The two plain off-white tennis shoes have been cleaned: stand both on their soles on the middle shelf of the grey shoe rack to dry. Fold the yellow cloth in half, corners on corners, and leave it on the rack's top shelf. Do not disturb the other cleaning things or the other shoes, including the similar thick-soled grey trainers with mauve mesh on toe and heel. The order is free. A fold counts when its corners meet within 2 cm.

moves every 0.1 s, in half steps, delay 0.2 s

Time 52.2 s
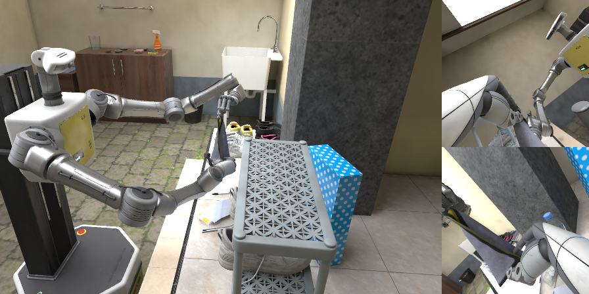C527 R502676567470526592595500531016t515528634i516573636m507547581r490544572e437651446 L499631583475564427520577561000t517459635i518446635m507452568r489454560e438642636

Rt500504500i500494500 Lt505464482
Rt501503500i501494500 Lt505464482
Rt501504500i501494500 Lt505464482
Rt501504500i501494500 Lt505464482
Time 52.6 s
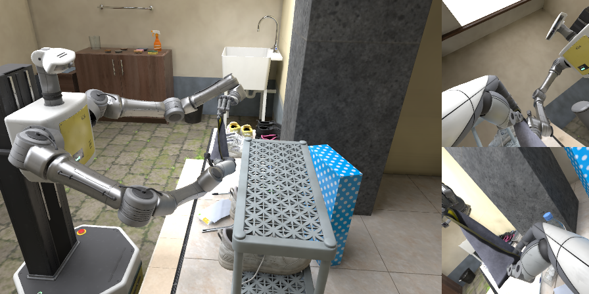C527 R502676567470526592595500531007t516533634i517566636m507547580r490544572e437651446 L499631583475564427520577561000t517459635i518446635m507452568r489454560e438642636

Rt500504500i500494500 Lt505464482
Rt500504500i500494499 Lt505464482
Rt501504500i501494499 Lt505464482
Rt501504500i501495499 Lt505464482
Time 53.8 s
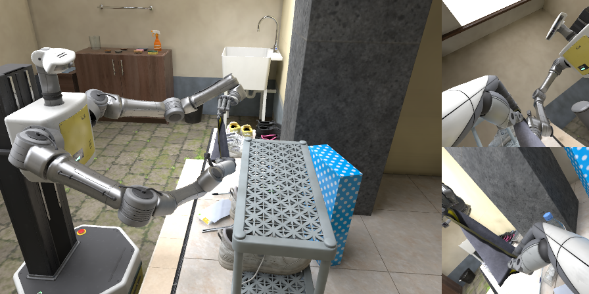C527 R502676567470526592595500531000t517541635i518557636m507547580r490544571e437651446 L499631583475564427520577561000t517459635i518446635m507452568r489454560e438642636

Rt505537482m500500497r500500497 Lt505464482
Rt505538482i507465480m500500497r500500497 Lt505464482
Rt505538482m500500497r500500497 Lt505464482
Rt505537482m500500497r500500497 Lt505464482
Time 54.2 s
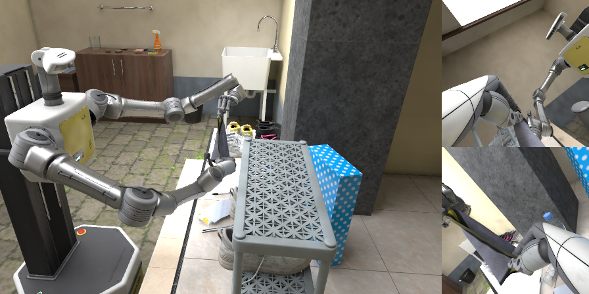C527 R502676567470526592595500531000t517542635i518556636m507547575r490544566e437651446 L499631583475564427520577561000t517459635i518446635m507452568r489454560e438642636

Rt505537482i507464480m500500497r500501497 Lt505464482
Rt505537482m500500497r500501497 Lt505464482
Rt505537482m500500497 Lt505464482
Rt505537482m500501497r499501498 Lt505464482
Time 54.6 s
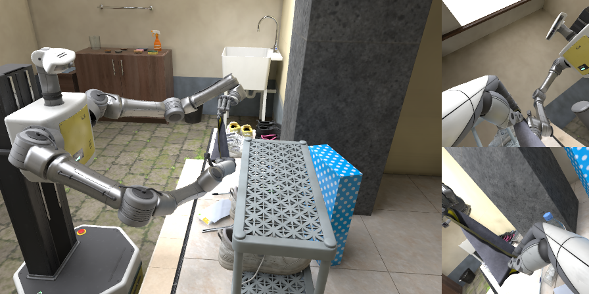C527 R502676567470526592595500531000t517542635i518556636m507547571r490545563e437651446 L499631583475564427520577561000t517459635i518446635m507452568r489454560e438642636

Rt505537482 Lt505464482
R498496495498500499500t505537482m500501499r500502499 L497496497500498500500t505464482
R495488483495502496500t505537482 L496494492500494500500t505464482
R492478468488506492500t505537482 L495490483503486499500t505464482
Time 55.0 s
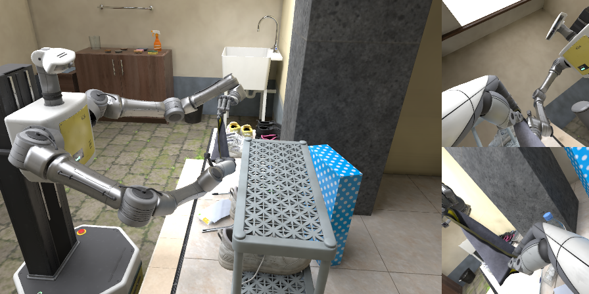C527 R502676566470526592595500531000t517542635i518556636m507548568r489546561e437651445 L500631583475564427520577561000t517459635i518446635m507452568r489454560e438642636

R490464445482510485500t505537482 L492486474506478500500t505464482
R488452432477512481500t505537482 L492484468506472502500t505464482
R488448428473512480500t505537482 L493482466506468502500t505464482e468516537
R487446430471512481500t505537482 L494482464506466502500t505464482
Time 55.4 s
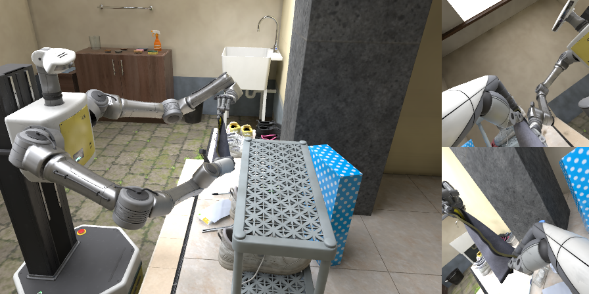C527 R501670556480540589597494524000t517542635i518556636m507548568r489547560e435643433 L499629578486567427510574566000t517459635i518445635m507452568r489454560e433646641

R486444431471512481500t505537482 L492482463506466502500t505464482i507533481
R486444433473512482500t505537482 L492482463506468502500t505464482
R487444434471512479500t505537482e482398460 L494482464506468502500t505464482e488502515
R489444437471514479500t505537482e480394467 L494482462506466502500t505464483e477488530
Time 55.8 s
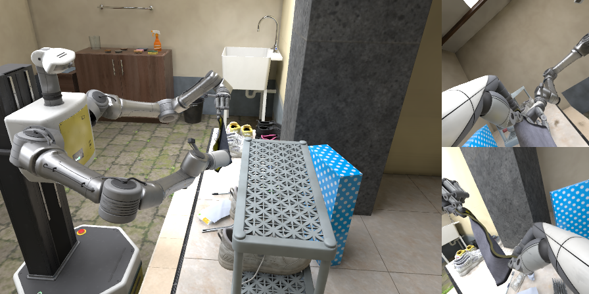C527 R499659541496560580597484517000t517542635i518556636m507548568r489547560e432624420 L499626571502570429492571570000t517459635i518445635m507452568r489454560e426648649

R488442438471514481500t505537482e475396474 L494482462506464500500t505464483e474472537
R487440442471512481500t505537482e473402480 L492482463506466500500t505464482e480468531
R486440444471512481500t505537482e471406485 L494482464506466502500t505464482e487464525
R488442445471514481500t505537482e468410489 L494482462506466502500t505464483e491458520
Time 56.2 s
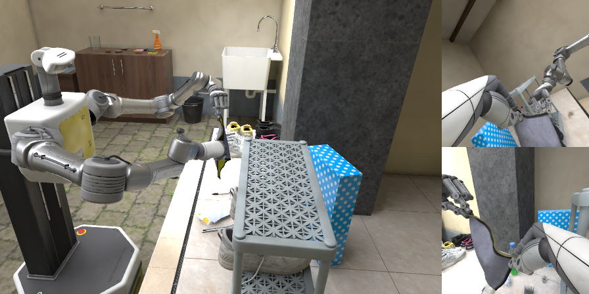C527 R497648527514575565595472511000t517542635i518556636m507548568r489547560e426603413 L499623563518574435474567570000t517459635i518445635m507452568r489454560e421643656

R489440447471514481500t505537482 L494482462506468500500t505464483
R488438449471514481500t505537482 L493482459506468500500t505464482
R488440449471514481500t505537482 L493482459506468500500t505464482
R490440452471514481500t505537482e468434501 L495482460506466500500t505464482
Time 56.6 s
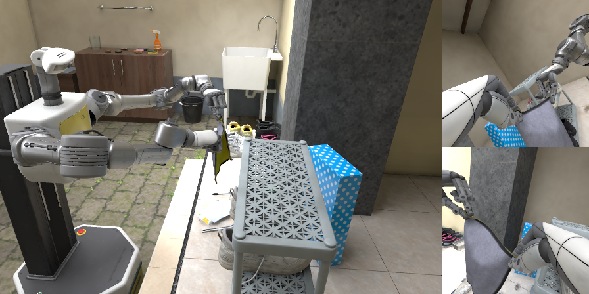C527 R495636514532583546592461508000t517542635i518555636m507548568r489547560e419586410 L498619555531578445457563565000t517459635i518445635m507452568r489454560e421635659

R490438456471514481500t505537482e470436506 L495482460506466502500t505464483
R489438458471514481500t505537482e470444506 L496480463506466502500t505464483
R489440460471514481500t505537482e474452508 L496482463506468500500t505464482
R491446467474512482500t505537482e480460510 L497484467506472500500t505464482
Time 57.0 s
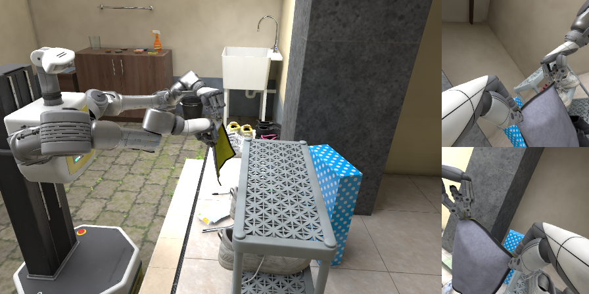C527 R494623504547585524586449509000t517542635i518555636m507548568r489547560e411573410 L498616548542581458441559555000t517459635i518445635m507452568r489454560e428636651

R493460478481508487500t505537482 L496488475504480499500t505464482
R496476488489506494500t505537482 L496492486503488499500t505464483
R498490495494502498500t505538482 L498496495502494501500t505464483
R498496499t505538482 Lt505464482
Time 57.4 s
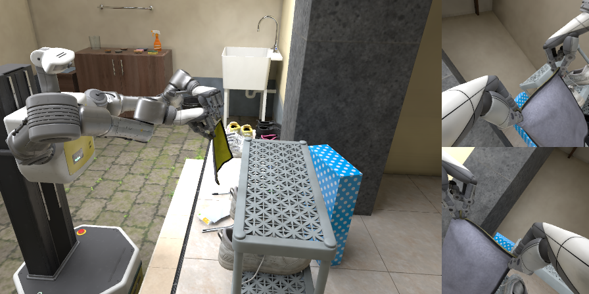C527 R493614498556582509581443511000t517542635i518555636m507548568r489547560e408566411 L498614542547582467433558546000t517459635i518445635m507452568r489454560e435635643

Rt505538482 Lt505464482
Rt505537482 Lt505464482
Rt505537481 Lt505464483
Rt505537482 Lt505464483
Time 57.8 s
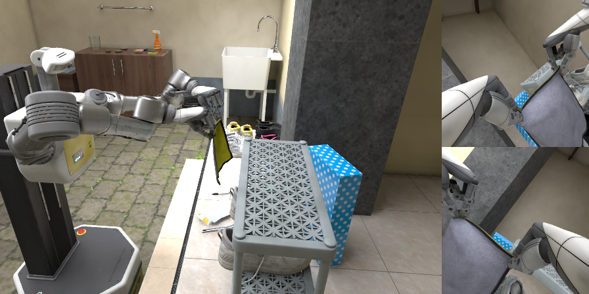C527 R493614497557582508581443511000t517542635i518555636m507548568r489547560e407566411 L498614542547582468432557546000t517459635i518445635m507452568r489454560e436635642

R497498501t505537482 Lt505464482
Rt505537482 L497500501t505464482
R497498501t505537482 Lt505464482
Rt505537482 L497498501t505464483
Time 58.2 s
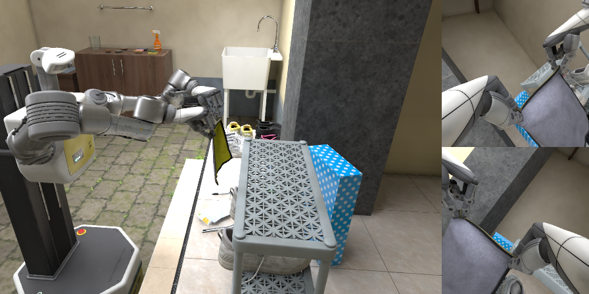C527 R493614498557582508581443511000t517542635i518555636m507548568r489547560e407566412 L498614543547582468432557546000t517459635i518445635m507452568r489454560e435635642

Rt505537482 Lt505464483
Rt505537482 Lt505464482
Rt505537482 Lt505464482
R499494497t505537482 L498494499t505464482
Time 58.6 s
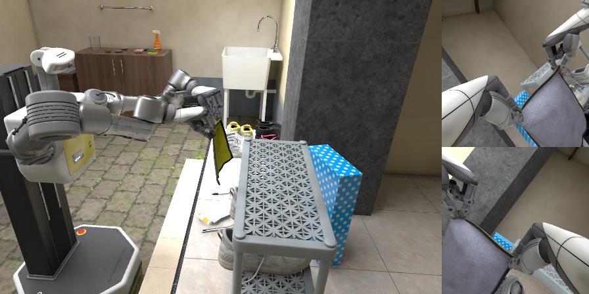C527 R493614498557582508581443511000t517542635i518555636m507548568r489547560e408566412 L498614543547582468432557546000t517459635i518445635m507452568r489454560e435635642

R499484491t505537482 L499484491t505464483
R499468480t505537482 L499468480t505464483
R498444463t505537482 L498442465t505464482
R497422450t505537482e445476474 L496422452t505464482
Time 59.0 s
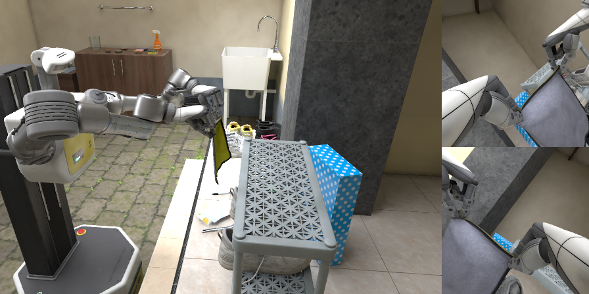C527 R493611496557582508581443512000t517542635i518555636m507548568r489547560e405565410 L498611541547582468432557546000t517459635i518445635m507452568r489454560e437632640

R497410444t505537482e439472476 L497412444t505464482
R497408444t505537482e440478477 L497410442t505464483
R499408442t505537482e445482481 L499408444t505464483
R499408442t505537482e450482484 L499408444t505464482
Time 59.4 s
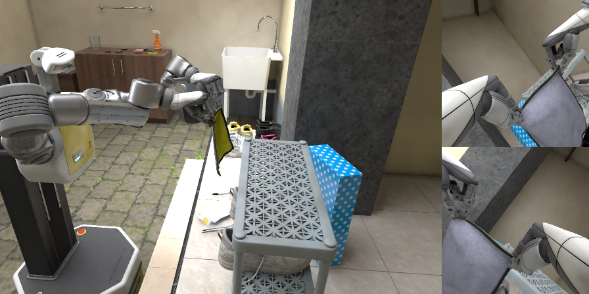C527 R493593485557582508581443512000t517542635i518555636m507548568r489547560e392560404 L498593529547582468432557546000t517459635i518445635m507452568r489454560e445619628

R497408442501502498500t505537482e455484488 L499408444t505464482
R500412441t505537482e460486492 L499410442t505464482
R506418436t505537482 L506418436t505464483
R515428429t505537482 L515428429t505464483
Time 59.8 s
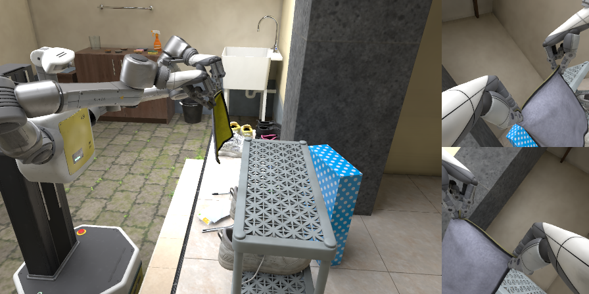C527 R494574472557582508581442511000t517542635i518555636m507548568r489547560e381556401 L499574517547582468432557546000t517459635i518445635m507452568r489454560e450602613

R522444427t505537482 L522446427499496497500t505464482
R526460427498500499500t505537482 L528462427t505464482
R531472426498498499500t505537482 L533474427499496497500t505464482
R537480426t505537482e506502502 L537482426499494497500t505464483
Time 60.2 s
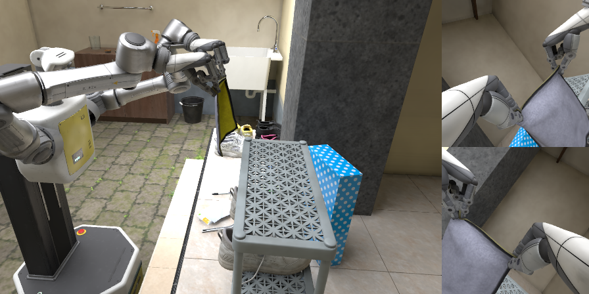C527 R498561456557582508581443511000t517542635i518555636m507548568r489547560e377556400 L503561501547582469431557546000t517459635i518445635m507452568r489454560e451591595

R544486431t505537482e516498508 L546488431499494497500t505464483
R551490442t505537482e529498513 L553492440499496497500t505464482
R560498458t505537482e542498519 L561498460t505464482
R566502475t505537482e552498527 L568506477t505464482
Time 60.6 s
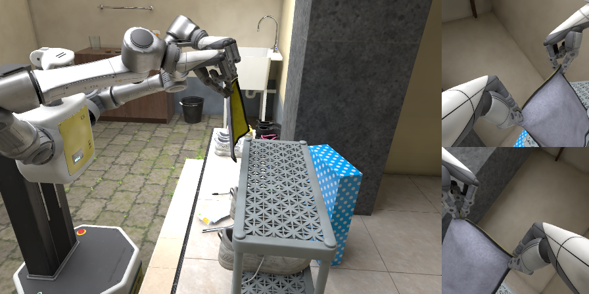C527 R508559440556582509581443512000t517542635i518555636m507548568r489547560e380556401 L513558485548583471430556543000t517459635i518445635m507452568r489454560e449586578

R570508489t505537482e559500532 L572512489t505464483
R565518496500500500500t505537482e559504532 L567520496498498499500t505464483
R550532497499500504500t505537482 L553536500501498503500t505464482
R537546498497500508500t505537482 L540550500502500505500t505464482
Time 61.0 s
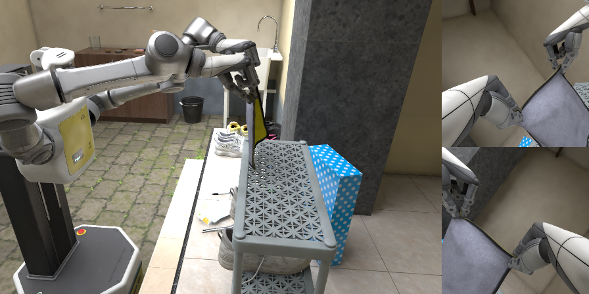C527 R523561436556582509581443512000t517542635i518555636m507548568r489547560e390556407 L528561481548583471429556543000t517459635i518445635m507452568r489454560e448584569

R532550501497500508500t505537482 L536556500504500506500t505464482
R534550499500502506500t505537482 L536554500504500506500t505464483
R539550497t505537482 L540550500t505464483
R544550496t505537482e546520521 L543550498t505464483
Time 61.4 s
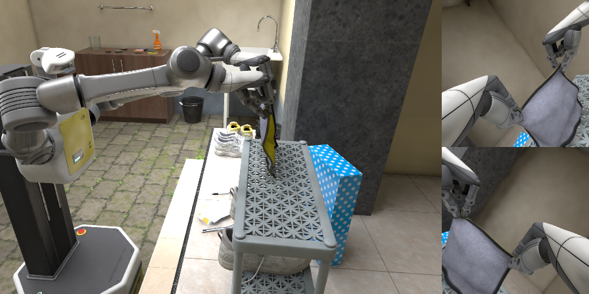C527 R532572435551586508585448513000t517542635i518555636m507548568r489547560e399559410 L536572480544586473427551545000t517459635i518446635m507452568r489454560e448588564

R547550498499500496500t505537482 L547550498497498497500t505464482
R547548498500500494500t505537482 L549552498496498494500t505464482
R548550496501500492500t505537482 L547552500496500492500t505464483
R542548496500502489500t505537482 L539550499495500490500t505464483
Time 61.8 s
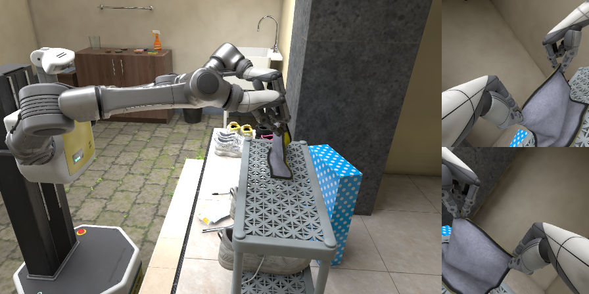C527 R542584434552585508584447513000t517542635i518555636m507548568r489547560e407564413 L547584478545585472427553544000t517459635i518446635m507452568r489454560e447593558

R518546498501502485500t505537482 L516546502493500489500t505464483
R494546506503498486500t505537482 L495544507492498487500t505464482e525566549
R476548508503498484500t505537482 L478544509491500484500t505464482
R460546505503500480500t505538481 L461546507491500484500t505464482
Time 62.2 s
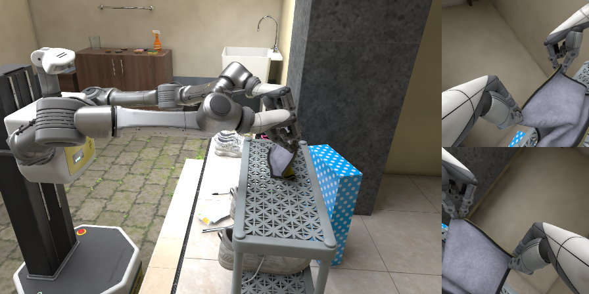C527 R548594433559580509579440512000t517542635i518555636m507548568r489547560e410573409 L553594478552580469432560541000t517459635i518446635m507452568r489454560e450603561

R455538501503500480500t505538482 L456540505490500486500t505464482
R461522501503498484500t505537482 L462528506491502488500t505464482
R475510504503498491500t505537482 L474514508494502494500t505464483
R488502504t505538481 Lt505464483
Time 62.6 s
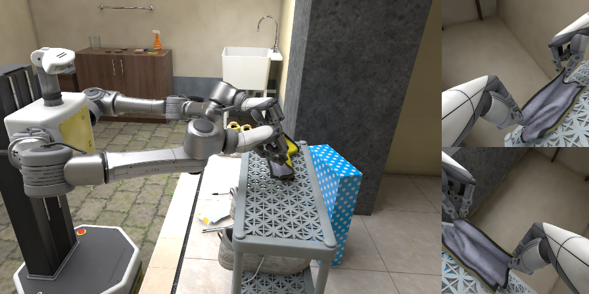C527 R541603434569572510571431511000t517541635i518555636m507548568r489547560e405594395 L545602479560572464439570537000t517459635i518446635m507452568r489454560e454620573

R495498502501500498500t505538481 Lt505464482
Rt505538482 L497498501t505464482
Rt505537482 Lt505464482
R497488501t505537481 L497490501t505464483
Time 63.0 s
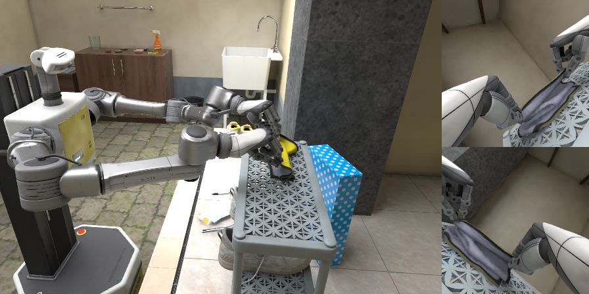C527 R539603434570571510570429511000t517542635i518555636m507548568r489547560e405597394 L544603479560571463439571537000t517459635i518446635m507452568r489454560e454622574

R496472501501500504500t505537481 L495474502501500503500t505464483
R493450502499500508500t505538482 L493450502504500506500t505464482
R490424503499500510500t505538482 L490424503506500508500t505464482
R486406504498500512500t505538482 L487408502507500511500t505464482
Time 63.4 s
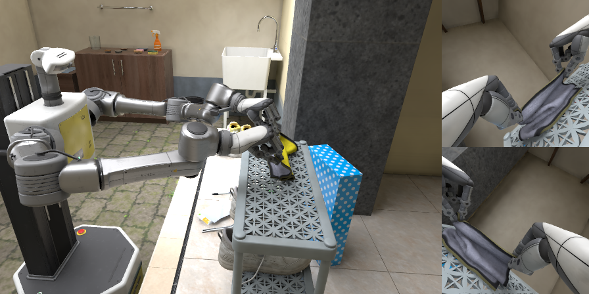C527 R539598434568573511572431511000t517542635i518555636m507548568r489547560e404590395 L544598479559573464438569538000t517459635i518445635m507452568r489454560e454617573

R482400502497500514500t505537482e484382552 L480402501507500511500t505464483
R475402504496500511500t505537482e481392553 L473402503507500511500t505464483
R466404505497502509500t505537482e479420541 L468404506506498508500t505464482
R456408505499502508500t505537482e477446524 L457408506504498506500t505464482
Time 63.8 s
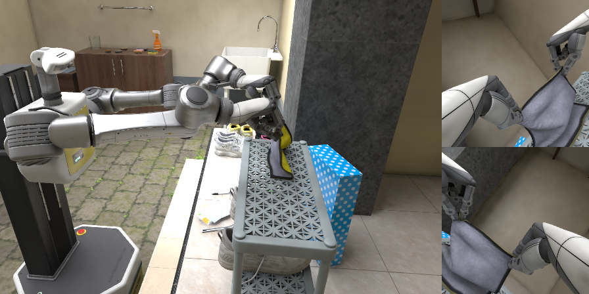C527 R536579434561578510577438512000t517542635i518555636m507548568r489547560e400567404 L540579479552579468433561541000t517459635i518445635m507452568r489454560e451598568

R444416510499500508500t505537482e473462511 L444416508502500505500t505464482
R432432512498500506500t505537482e463472497 L433432510503500503500t505464483e490456516
R421452514t505537482 L421452512t505464483
R411472513t505537482 L411474513t505464482
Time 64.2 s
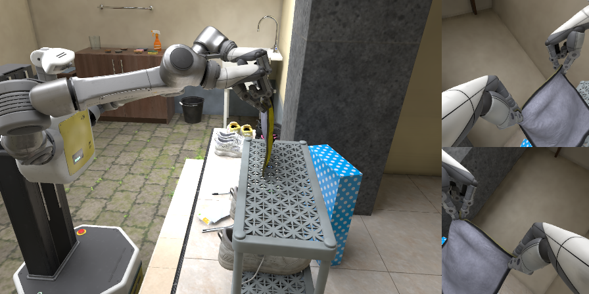C527 R524562435557581509580442512000t517542635i518555636m507548568r489547560e391557406 L529561480549582470430558543000t517459635i518446635m507452568r489454560e448585568

R407490511499500502500t505537482 L407492511t505464482
R411504511t505537482 L411504513t505464482
R415518512t505537482e444520465 L417518513t505464483
R437534511t505537482e457522472 L439532510t505464483
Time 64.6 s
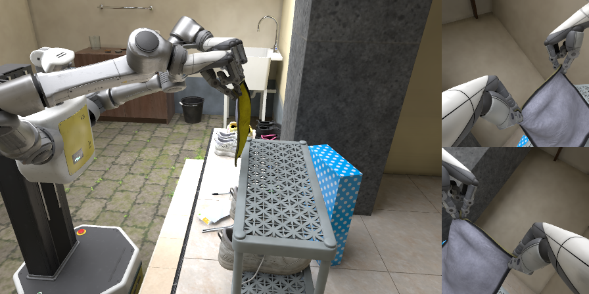C527 R505558437557581508580442512000t517542635i518555636m507548568r489547560e377559397 L510558482550581470430558542000t517459635i518446635m507452568r489454560e449586577

R472548507t505537482e481522481 L473550505t505464482e510532520
R510556501t505537482 L510556501t505464482
R544546496501500503500t505537482 L544546496501500504500t505464482
R563528495t505537482 L563528495t505464483
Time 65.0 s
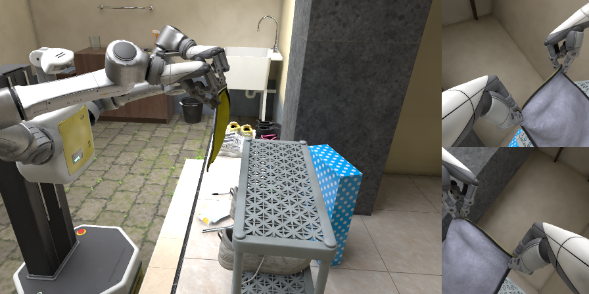C527 R498568438557582508581442512000t517542635i518555636m507548568r489547560e372564393 L503568483550582470430558542000t517459635i518446635m507452568r489454560e451592582

R572510496499500502500t505537482 L572510496501500503500t505464483
R574500495499500502500t505537482 L576500495t505464482
R576496495499500502500t505537482e567480545 L576498495500500500500t505464482
R579496494499500502500t505537482e569482550 L577498493500500500500t505464483
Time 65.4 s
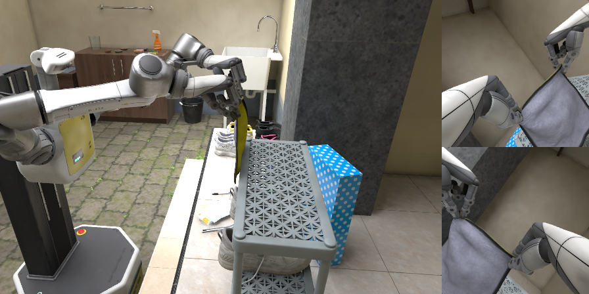C527 R514572436555583509582444513000t517542635i518555636m507548568r489547560e383562398 L519572481547583471429555543000t517459635i518446635m507452568r489454560e451593577

R579494494t505537482e574492550 L579498494500500500500t505464483
R577498491499502502500t505537482e577502551 L579500494501500503500t505464483
R577502491t505537482e581512552 L577502493t505464482
R572510494498500499500t505537482e577522547 L570510495t505464482
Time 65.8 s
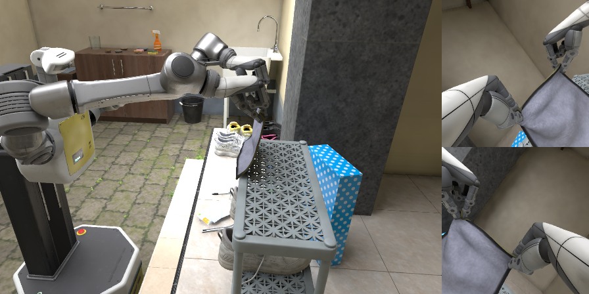C527 R531572434553584509584447513000t517542635i518555636m507548568r489547560e397559408 L536572479545585472428553544000t517459635i518446635m507452568r489454560e448589565

R561528496499500497500t505537482 L559528496t505464483
R547542498499502496500t505538482 L546542497498498495500t505464483
R535552498500502494500t505538482 L533552501496498492500t505464483e492520463
R525556501500500494500t505537482 L524558504t505464482e514542507
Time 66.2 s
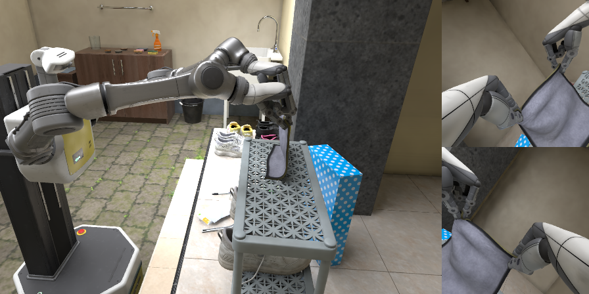C527 R545578433553584509583446513000t517542635i518555636m507548568r489547560e410564415 L550578477545585472428553544000t517459635i518446635m507452568r489454560e440584547

R519560500500500494500t505537482 L517562506498498495500t505464482e528556529
R509554499501502492500t505538482 L505558504496500492500t505464483e538568548
R490546503501500490500t505538482e495540466 L488548504494500492500t505464483e540578565
R474538508502498488500t505538481e489568441 L476536508493500489500t505464483
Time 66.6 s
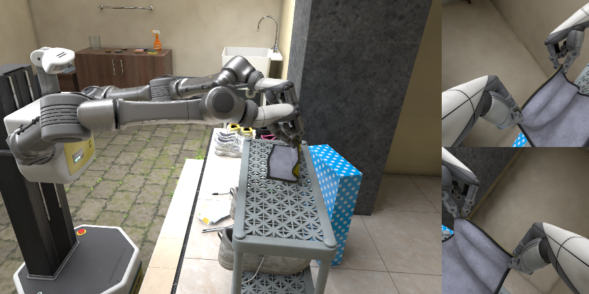C527 R550591432557582508581442512000t517542635i518555636m507548568r489547560e412569414 L555591477549582471430557543000t517459635i518446635m507452568r489454560e446595553

R466536507503498486500t505538481 L468532508492500487500t505464482
R458538504504500482500t505538481 L459536507490500486500t505464482
R458534504504500482500t505538481 L457536508489502488500t505464483
R466524501503500486500t505538481 L464530506493502491500t505464483
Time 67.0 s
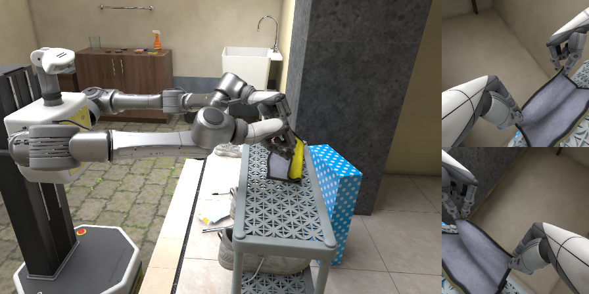C527 R544599434565576509575435512000t517541635i518555636m507548568r489547560e408586400 L549599478557575467436566539000t517459635i518446635m507452568r489454560e453612569

R476512502501498490500t505538481 L476516506496500494500t505464482
Rt505538481 L488504504497500497500t505464482
R496498501t505538481 Lt505464482
Rt505538481 Lt505464483
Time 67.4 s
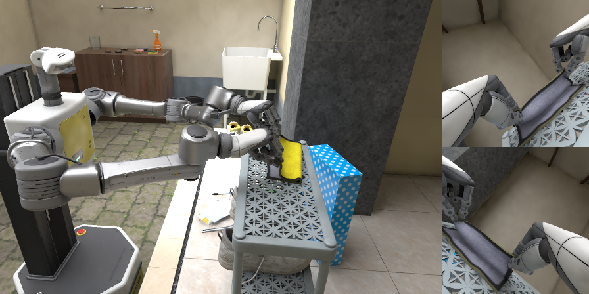C527 R539603434570571511570429511000t517541635i518555636m507548568r489547560e404597394 L544603479560571463439571536000t517459635i518446635m507452568r489454560e454621574

Rt505538481 Lt505464483
Rt505538481 Lt505464482
Rt505538481 Lt505464482
R497496503t505538481 Lt505464482
Rt505538481 L496496505t505464483
Rt505538481 Lt505464483
Rt505538481 Lt505464482
Rt505538481 Lt505464482
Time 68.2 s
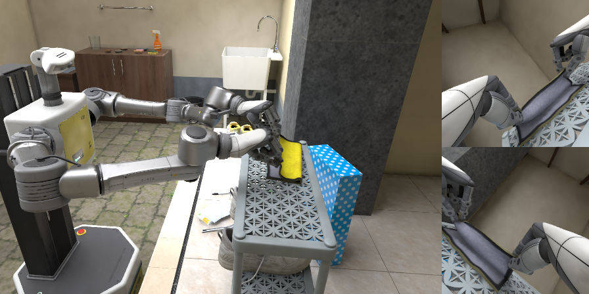C527 R539603434570571511570429511000t517541635i518555636m507548568r489547560e404597394 L544603479560571463439571537000t517459635i518445635m507452568r489454560e454621575

Rt505538481 Lt505464482
Rt505538481 Lt505464483
Rt505538481 Lt505464483
Rt505538481 Lt505464482
Rt505538481 Lt505464482
Rt505538481 Lt505464482
R499498504t505538481 L499500502t505464483
R501504504502500494500t505538481 L508504503498504495500t505464483
R501512504503500486500t505538481 L516510503494508492500t505464482
R498522506502500484500t505538481 L521518506492512487500t505464482
R495526502502500484500t505538481 L522522504490512486500t505464482
